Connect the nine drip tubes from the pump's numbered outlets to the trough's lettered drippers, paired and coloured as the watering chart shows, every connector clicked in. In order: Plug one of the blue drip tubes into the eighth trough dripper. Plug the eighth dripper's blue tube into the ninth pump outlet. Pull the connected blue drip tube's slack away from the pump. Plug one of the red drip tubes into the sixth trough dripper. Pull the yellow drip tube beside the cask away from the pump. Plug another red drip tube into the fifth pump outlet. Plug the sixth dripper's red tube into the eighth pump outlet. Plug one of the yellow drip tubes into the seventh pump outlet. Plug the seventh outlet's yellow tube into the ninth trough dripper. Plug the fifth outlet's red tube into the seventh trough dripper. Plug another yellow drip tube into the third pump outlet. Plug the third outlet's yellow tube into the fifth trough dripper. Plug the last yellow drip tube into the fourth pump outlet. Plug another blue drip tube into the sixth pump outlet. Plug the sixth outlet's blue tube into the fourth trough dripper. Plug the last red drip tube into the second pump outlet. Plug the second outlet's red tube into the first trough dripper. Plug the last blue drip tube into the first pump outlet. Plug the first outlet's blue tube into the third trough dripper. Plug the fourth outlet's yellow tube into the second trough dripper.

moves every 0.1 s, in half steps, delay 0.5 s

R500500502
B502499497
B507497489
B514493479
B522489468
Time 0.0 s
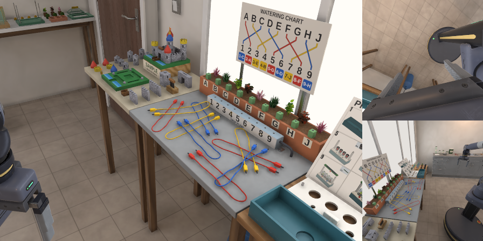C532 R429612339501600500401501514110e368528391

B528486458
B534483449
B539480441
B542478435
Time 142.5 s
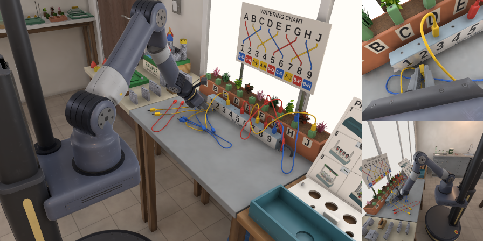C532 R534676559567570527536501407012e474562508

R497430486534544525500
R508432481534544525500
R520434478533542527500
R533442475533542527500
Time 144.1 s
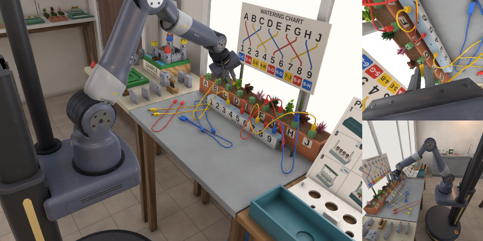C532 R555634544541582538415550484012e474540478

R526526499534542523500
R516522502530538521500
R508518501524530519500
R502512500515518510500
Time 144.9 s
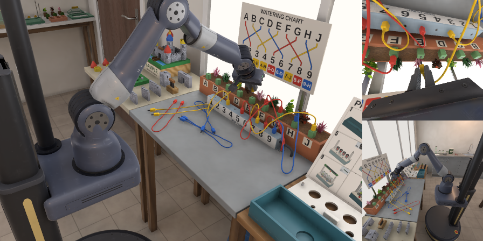C532 R575640540539575552415508552012e490549475

hold
hold
hold
R498502500
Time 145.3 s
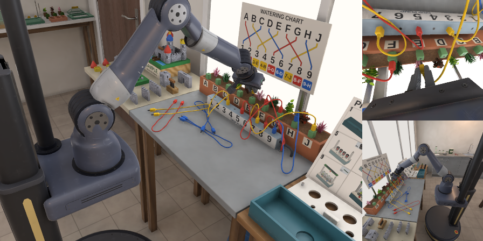C532 R575642540540574554420500559012e491551476

R498508500
R498510500
R498512498
R498514498
R498518498
R498524500
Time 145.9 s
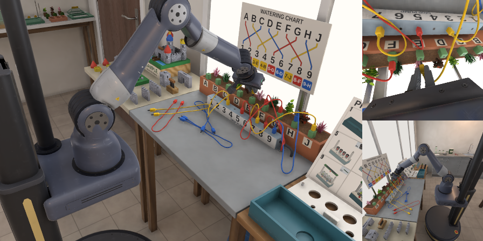C532 R575643540540574554419500559012e491551476

R498528500
R498526500
hold
hold
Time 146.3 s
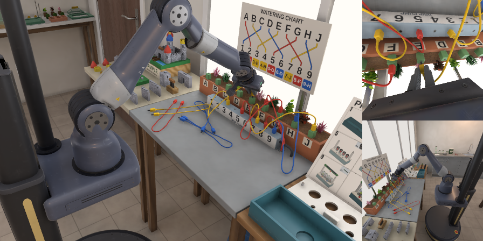C532 R575645540540574554419501559012e492552476

R498510498
R498504498498500504514
R498502498
hold
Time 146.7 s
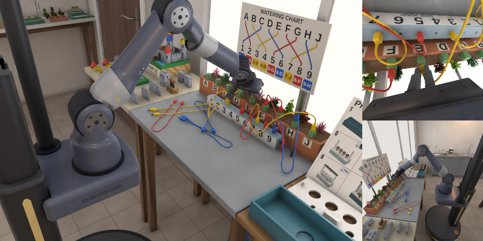C532 R575647540541573555419501559012e493553477

hold
hold
hold
hold
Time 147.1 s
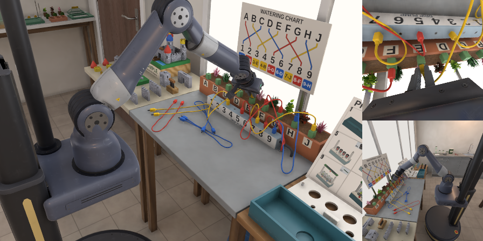C532 R575647540540573554419500559012e493553477

hold
hold
hold
R491486491
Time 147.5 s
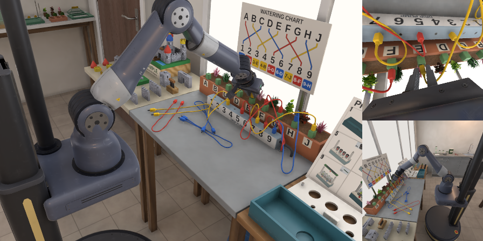C532 R575648540540574554419500559024e493553477

R482474482500500502500
R463460470495504510500
R443456468488510521500
R416464477483516532500
R395482487478522540500
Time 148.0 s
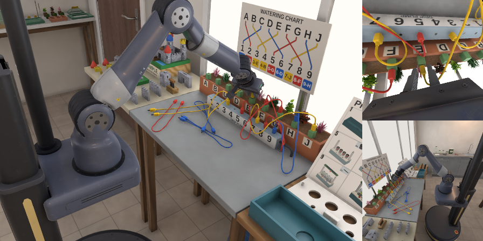C532 R575648540540574554419500559026e493553477

R388500499476524544500
R389516509477522544500
R388526519477522544500
R387530523476522544500
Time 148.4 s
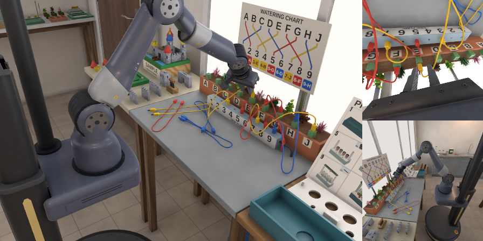C532 R565639534534581548423495563026e486546473

R391534525476522544500
R393536525477522544500
R393538529477522546500
R397538528477522544500
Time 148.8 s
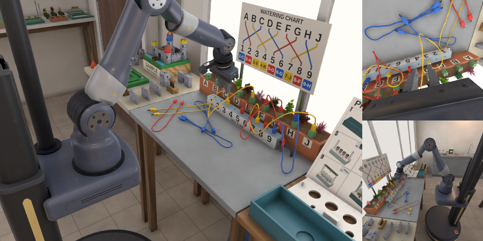C532 R541640535512595529438484577026e477540475

R405538527479522544500
R413534523479522544500
R428530519477522544500
R440528516479522544500
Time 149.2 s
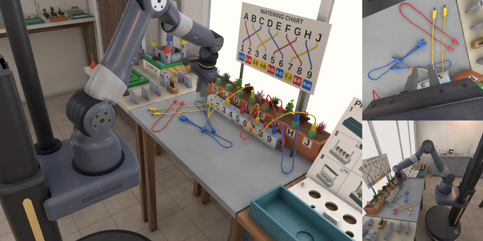C532 R521647540488598514455482588026e476544484

R457522512482520540500
R471516507485516533500
R484512502488512523500
R492508499492508515500
